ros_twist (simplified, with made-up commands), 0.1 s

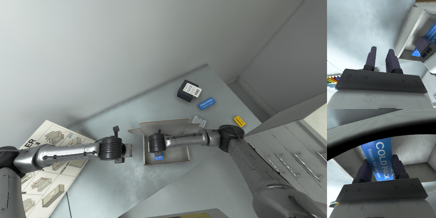R 296 14 72, 0 0 -100, -2 -100 0, 52. L 283 179 153, 0 0 -100, -1 -100 0, 27. Base. Head -6 66. Camera 219 -6 789, 40 -4 -91, -11 -99 0

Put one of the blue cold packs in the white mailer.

right_twist: {linear: {x: -0.003, y: -0.004, z: -0.138}, angular: {x: 0.00, y: 0.00, z: 0.00}}
right_gripper: {position: 0.047}
left_twist: {linear: {x: 0.000, y: 0.000, z: 0.000}, angular: {x: 0.00, y: 0.00, z: 0.00}}
left_gripper: {position: 0.027}
cmd_vel: {linear: {x: 0.000, y: 0.000}, angular: {z: 0.00}}
head: {pan: 0.00, tilt: 0.00}
